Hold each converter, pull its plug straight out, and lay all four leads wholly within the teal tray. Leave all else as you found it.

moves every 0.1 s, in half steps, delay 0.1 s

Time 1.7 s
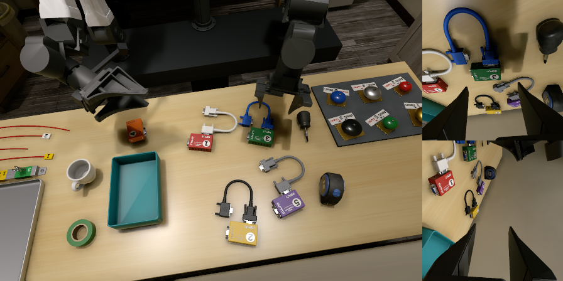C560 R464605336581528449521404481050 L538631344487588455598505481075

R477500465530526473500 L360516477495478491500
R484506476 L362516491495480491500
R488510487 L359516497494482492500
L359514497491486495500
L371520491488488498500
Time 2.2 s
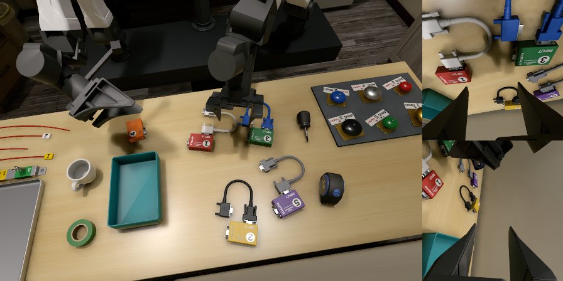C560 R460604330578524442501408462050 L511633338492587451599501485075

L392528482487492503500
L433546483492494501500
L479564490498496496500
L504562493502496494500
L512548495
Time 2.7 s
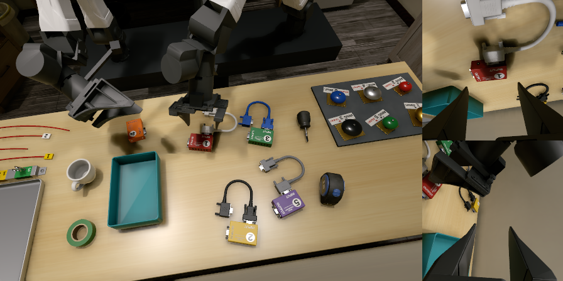C560 R460604330578524442500408462050 L492637338492584447599501486075

L513536497501498496500
L513530497
hold
hold
L509524495
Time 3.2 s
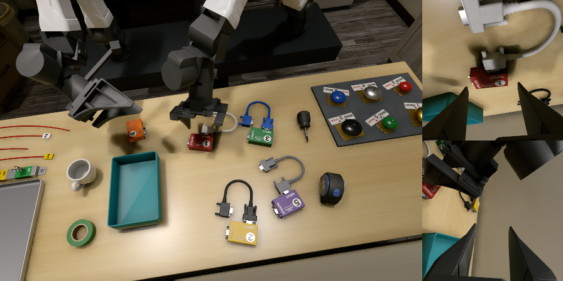C560 R460604330578524442500408462050 L493640338492585447599500486075

L498520490498492499500
L487516484496488499500
L483520483496486499500
L480522483
L485526487
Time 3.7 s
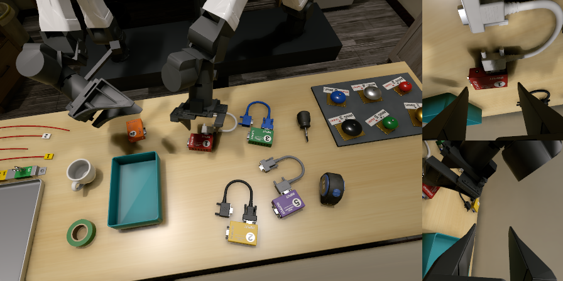C560 R460604330578524442500408462050 L492641337494584447599500488075

L491536495
L491544498
L490552497497498500500
L492556501
L496558505498498499500
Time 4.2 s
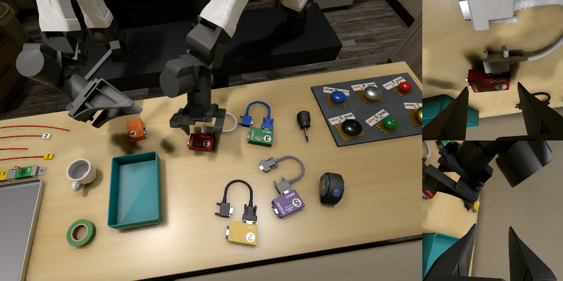C560 R460604330578524442500408462050 L491644335495584446600500491075

L501556508501498496500
L502550510
L501542508
L502536510
L502536510503498497485
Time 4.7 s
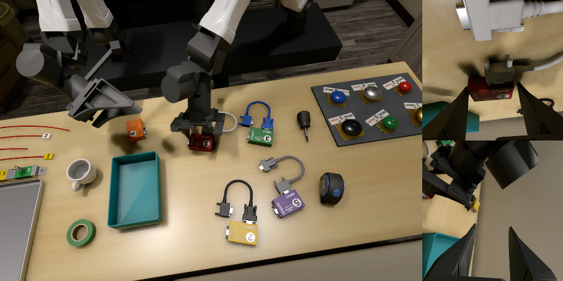C560 R460604330578524442500408462050 L490648335495583445600500491075

hold
hold
hold
L505536512504498495494
hold
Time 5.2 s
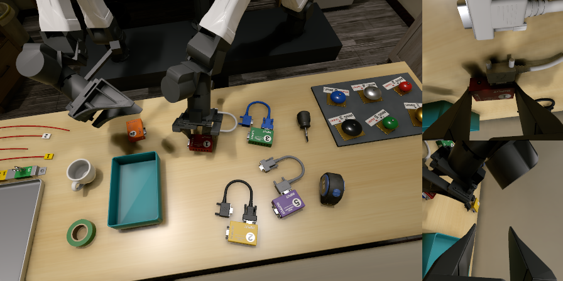C560 R460604330578524442500408462050 L490648335494583445600501491065

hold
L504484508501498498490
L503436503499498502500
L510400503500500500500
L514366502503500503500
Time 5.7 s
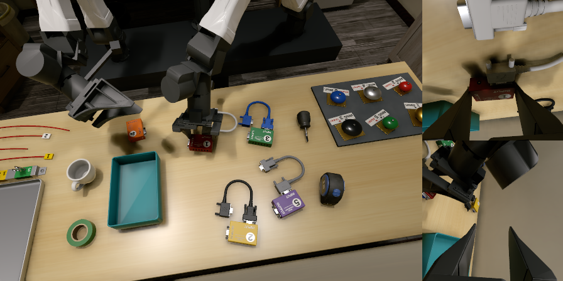C560 R460604330578524442500408462050 L490647335495583445600501491065

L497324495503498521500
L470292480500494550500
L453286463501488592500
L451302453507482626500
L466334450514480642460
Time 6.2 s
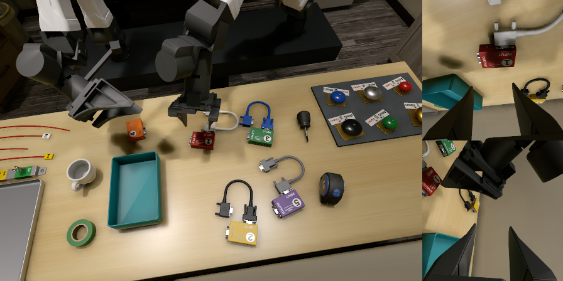C560 R460604330578524442500408462050 L489627334486583446599512492055

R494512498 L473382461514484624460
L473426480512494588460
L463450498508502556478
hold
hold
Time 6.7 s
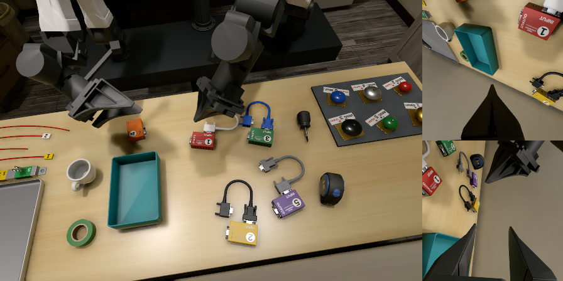C560 R460604330578524442500408462050 L489610326449567446577564506000

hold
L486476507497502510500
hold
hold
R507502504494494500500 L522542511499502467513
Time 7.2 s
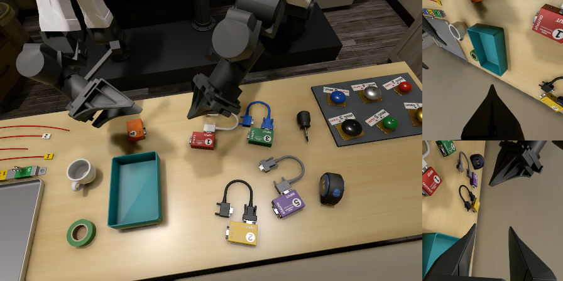C560 R460604330578524442500408461050 L486607326443563447573569505000

R513504506489490501500 L543584523497506435540
R515506507487488503500 L560618540494512401500
R515508507487488503500 L566638558492516379539
L556640560491520374500
L546632557489520383513
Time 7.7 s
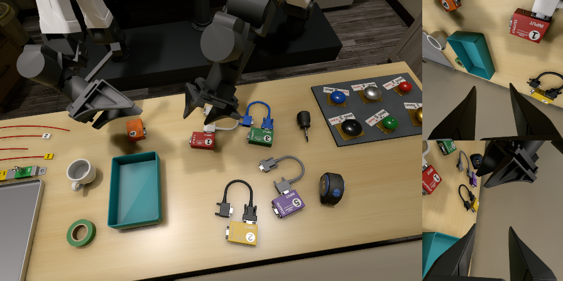C560 R461605330579523443501407464050 L489616329460574446588548501062

R509504508496492499500 L529616537488518409500
L512598510486514439500
L511582496491508464500
L512570489495504481500
L512550486498500490500
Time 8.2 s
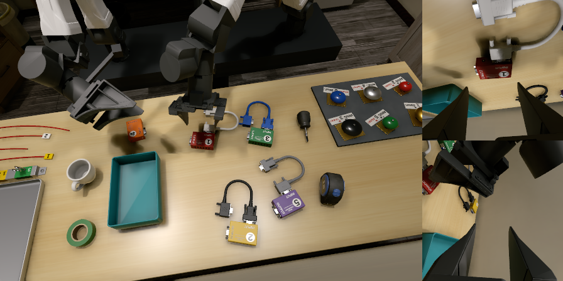C560 R461605330580522444502406466050 L492637339493584446599502489075

L512538489500500494500
hold
hold
hold
L512530489500494497500
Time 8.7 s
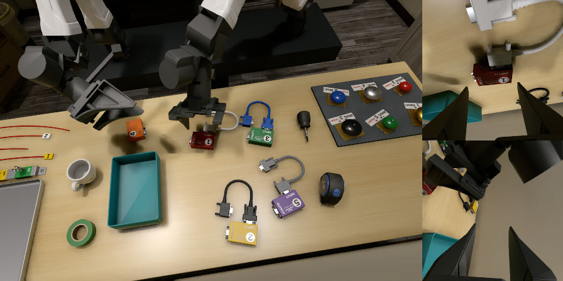C560 R461605330580522444502406466050 L492640337494584445599500489075

L511532481498488499500
L513540482
L516548484
L513552488
L511556491
